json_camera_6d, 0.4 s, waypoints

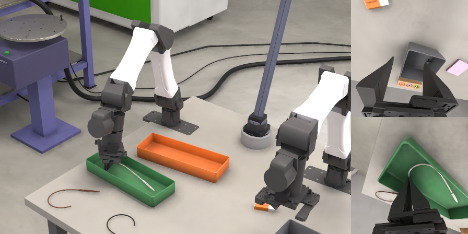R -210 150 1773, -15 93 34, 97 7 23, 2. L 289 235 1461, -4 87 49, 83 30 -47, 75. Camera 1055, 1 -86 -51
{"right": {"position": [-0.210, 0.150, 1.773], "rotation": [-0.193, -0.364, 0.911, 0.969, 0.073, 0.234], "gripper": 0.002}, "left": {"position": [0.289, 0.235, 1.461], "rotation": [0.554, -0.389, 0.736, 0.832, 0.296, -0.470], "gripper": 0.075}}

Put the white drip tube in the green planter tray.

{"right": {"position": [-0.210, 0.152, 1.774], "rotation": [-0.193, -0.361, 0.912, 0.969, 0.076, 0.235], "gripper": 0.002}, "left": {"position": [0.289, 0.235, 1.461], "rotation": [0.554, -0.389, 0.736, 0.832, 0.296, -0.470], "gripper": 0.075}}
